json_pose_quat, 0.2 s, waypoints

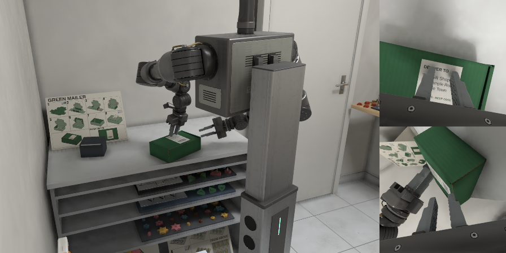R 426 -111 106, 56 78 -29, -41 -5 -91, 20. L 543 -9 95, 34 4 -94, 12 -99 0, 28. Base. Camera -796 931 728, 74 -58 -34, -62 -78 -1
{"right": {"position": [0.426, -0.111, 0.106], "rotation": [0.587, -0.718, 0.361, -0.094], "gripper": 0.020}, "left": {"position": [0.543, -0.009, 0.095], "rotation": [0.009, -0.984, -0.057, -0.171], "gripper": 0.028}, "base": [0.000, 0.000, 0.000]}

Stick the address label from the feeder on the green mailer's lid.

{"right": {"position": [0.408, -0.163, 0.105], "rotation": [0.590, -0.717, 0.360, -0.093]}, "left": {"position": [0.513, -0.012, 0.098]}, "base": [0.000, 0.000, -0.001]}
